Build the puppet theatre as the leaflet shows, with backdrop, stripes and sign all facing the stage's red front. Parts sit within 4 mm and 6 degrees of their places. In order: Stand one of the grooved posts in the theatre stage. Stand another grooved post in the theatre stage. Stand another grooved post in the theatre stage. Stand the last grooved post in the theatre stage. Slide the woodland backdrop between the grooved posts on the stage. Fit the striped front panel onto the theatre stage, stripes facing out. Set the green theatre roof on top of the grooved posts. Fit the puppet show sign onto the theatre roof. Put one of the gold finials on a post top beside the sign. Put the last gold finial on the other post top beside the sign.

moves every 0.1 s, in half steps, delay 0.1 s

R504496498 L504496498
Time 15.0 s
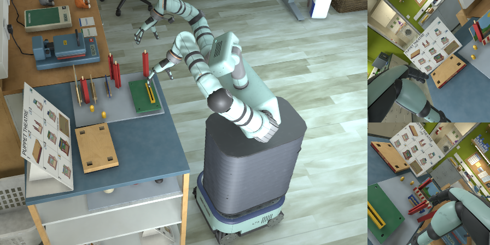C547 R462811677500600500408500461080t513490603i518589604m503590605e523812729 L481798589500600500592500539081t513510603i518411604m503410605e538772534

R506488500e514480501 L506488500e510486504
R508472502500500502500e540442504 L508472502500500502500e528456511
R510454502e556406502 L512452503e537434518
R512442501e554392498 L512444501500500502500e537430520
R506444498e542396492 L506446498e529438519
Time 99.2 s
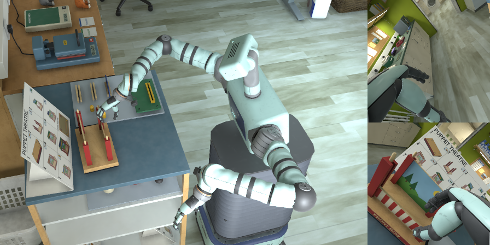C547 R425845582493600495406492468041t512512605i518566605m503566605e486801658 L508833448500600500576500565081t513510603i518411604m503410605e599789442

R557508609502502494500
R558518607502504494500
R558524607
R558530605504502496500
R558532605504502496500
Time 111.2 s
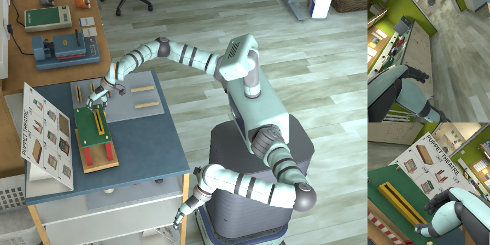C547 R415829580498600499406498466030t513518605i518560606m504561605e481797646 L508833448500600500576500565081t513510603i518411604m503410605e599789442

R493520616500504500500e529510575
R493528614e531506567
R493534612500502498500e531512561
R493536612500504498500
R493538612
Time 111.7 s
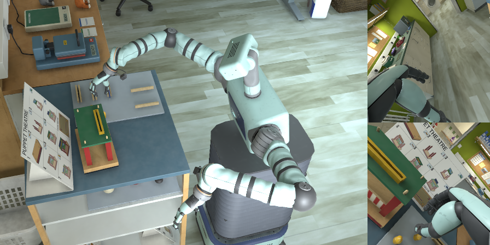C547 R413836611498600499405498469030t513518605i518560606m504561605e490799667 L508833449500600500576500565081t513510603i518411604m503410605e599789442

R493538610502502498500
R495542608502504498500
R495544608
R493546608500502500500
R493546606500502500500
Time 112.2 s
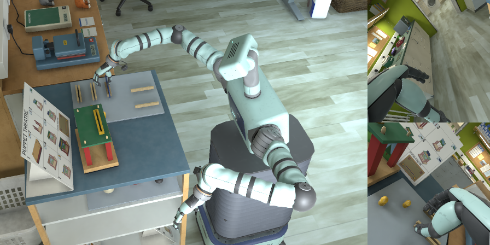C547 R411849641500600500404499471030t513518605i518560606m504561605e500803679 L508833449500600500576500565081t513510603i518411604m503410605e599789442

R494550598502504500500
R496552588
R497546560
R501536532500502500500
R501518514
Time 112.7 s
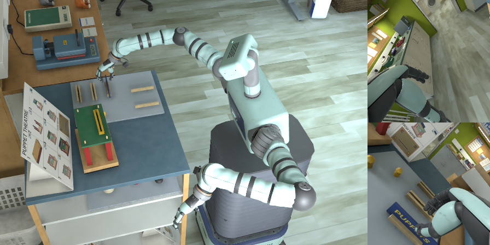C547 R409863663500600500404500473030t513518605i518560606m504561605e503809683 L508833449500600500576500565081t513510603i518411604m503410605e599789442

R502502502
hold
hold
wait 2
R502496498
R502496496
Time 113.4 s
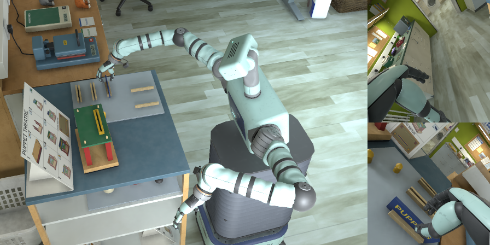C547 R409864664500600500403500474030t513518605i518560606m504561605e503810683 L508833449500600500576500565081t513510603i518411604m503410605e599789442

hold
hold
hold
R504516500t500506500i500493500m500495500
R504534500
R502538500t500506500i500492500m500494500
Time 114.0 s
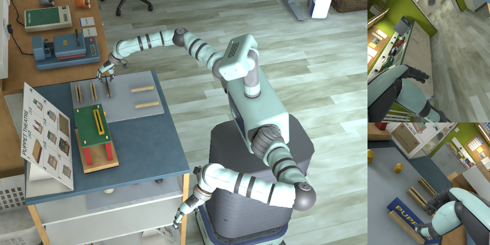C547 R409867664500600500403500474025t513521605i518557606m504558606e503812683 L508833449500600500576500565081t513510603i518411604m503410605e599789442

R502532500t500505499i500492499m500494499e490510492
R502518500t500505500i500492500m500494500e494508494
Rt500505500i500493500m500495500e496504496
Ri500493500m500495500
R502496498t500505500m500495500
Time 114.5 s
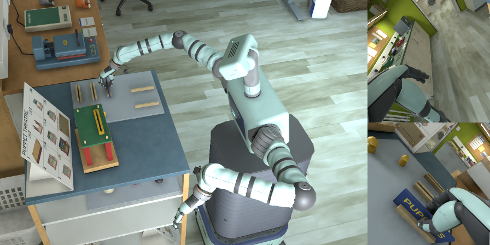C547 R409873664500600500403500474007t513528605i518546606m504550605e502813682 L508833449500600500576500565081t513510603i518411604m503410605e599789442

Rt499506500m500495500
Rt500501500m500495500
Rt500504499i500496499m500500499
Rt501508497i499493498m500499499
Rt501513495i499491496m500499498
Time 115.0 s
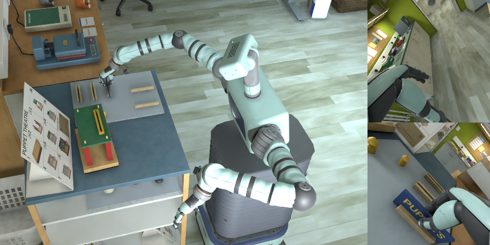C547 R409873664500600500403500474002t513529605i518544606m504545605e502813682 L508833449500600500576500565081t513510603i518411604m503410605e599789442

Rt501513495i499490496m500498498
hold
Ri499493498m500498499
Rt501511496
hold
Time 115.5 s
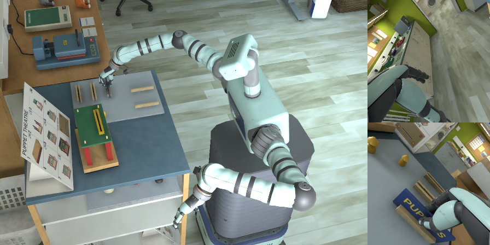C547 R409873664500600500403500474001t513531604i518544606m504545604e502813682 L508833449500600500576500565081t513510603i518411604m503410605e599789442

Rm500497499
hold
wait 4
R502468500
R502436496
R505408482
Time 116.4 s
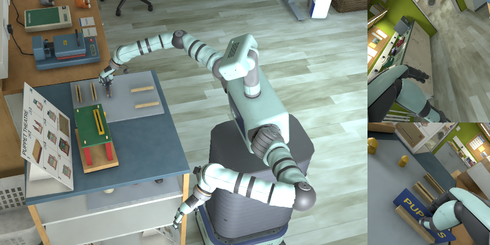C547 R409869664500600500403500474001t513532604i517544606m504545605e503810683 L508833449500600500576500565081t513510603i518411604m503410605e599789442

R505390466500500502500
R506392442502498502500
R507402420502498502500
R508418402500498504500
R511432390500498504500
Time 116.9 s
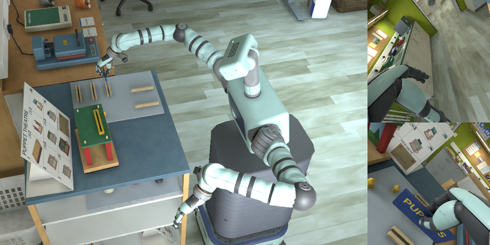C547 R410845652498600501404499473001t513531604i517544606m504545605e503802682 L508833449500600500576500565081t513510603i518411604m503410605e599789442

R513442384500498504500
R511450382500498504500e462484454
R511460380502496504500e458484446
R513466376502496504500
R513470374500498506500
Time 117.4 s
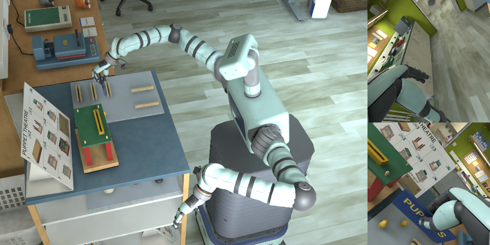C547 R412830620494600502404495471001t513531604i517544606m504545605e495798672 L508833449500600500576500565081t513510603i518411604m503410605e599789442

R511470376500498506500
R511474376500496504500
R511476376500496504500
R513484380500498506500
R513494390500498506500
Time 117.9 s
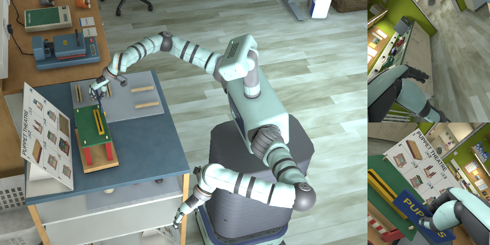C547 R414823585490600503405492468001t513531604i517544606m504545605e484795651 L508833449500600500576500565081t513510603i518411604m503410605e599789442

R509508424
R506518462
R503514488
R502504500498498502500
hold
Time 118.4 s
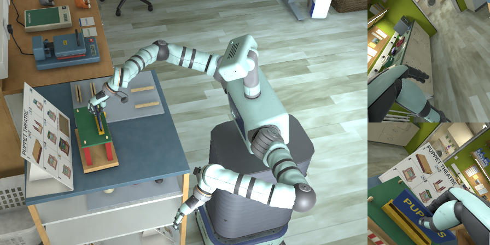C547 R415826567488599503406490468001t513531604i517544606m504545605e480796638 L508833448500600500576500565081t513510603i518411604m503410605e599789442

hold
hold
hold
R502496504
R502496506
hold
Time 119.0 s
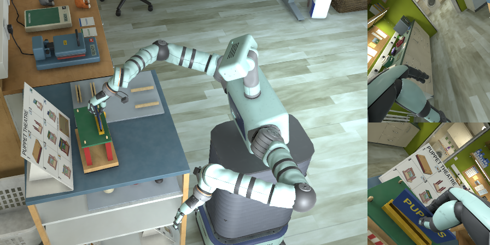C547 R415826567487599502406489467001t513531604i517544606m504545605e480796639 L508833448500600500576500565081t513510603i518411604m503410605e599789442

hold
R502498502
hold
R502500502500502498500
R502504502498504494500
R502504502498504494500
R502502504
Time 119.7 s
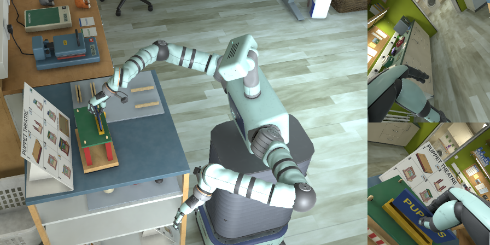C547 R415827567489599502406491468001t513531604i517544606m504545605e480797638 L508833448500600500576500565081t513510603i518411604m503410605e599789442

hold
hold
R502496502
hold
R502498502500502502500
R502500502
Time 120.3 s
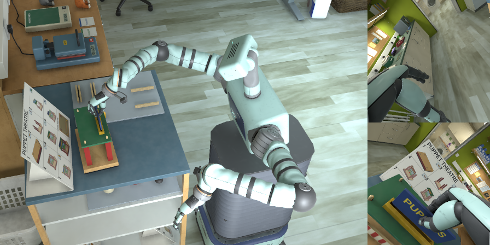C547 R415827567490600502405492469001t513531604i517544606m504545605e480797638 L508833448500600500576500565081t513510603i518411604m503410605e599789442

R502504502
R502506502
R502506502
R502504502
hold
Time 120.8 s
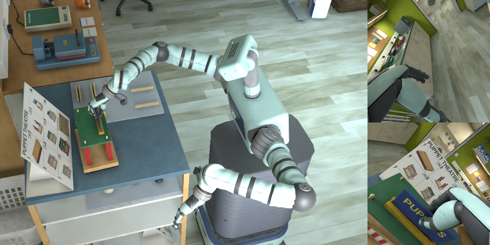C547 R415830567490599502405491470001t513531604i517544606m504545605e479798638 L508833448500600500576500565081t513510603i518411604m503410605e599789442

hold
hold
R502500504498500500500
R502502504494500498500
R502504506492500498500e500502504
R500504506494500500500
